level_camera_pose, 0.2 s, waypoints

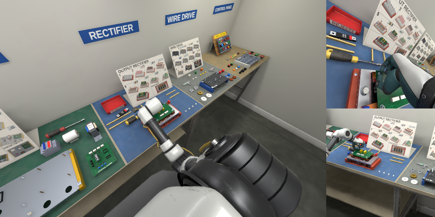R -87 616 515, -2 100 8, -24 -8 97, 2, tips 17 33 106, 18 57 108, 7 43 74, -10 40 66, -21 39 59. Base. Head -39 48. Camera 698, 0 75 67, 100 0 0
R478654379498600508476492597002t500500500i500500500m500500500r500500500l500500500 B500500500 E500500

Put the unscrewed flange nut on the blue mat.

R478654379498600508471492595000t501504498i501495497m500500497r500500498l501500498
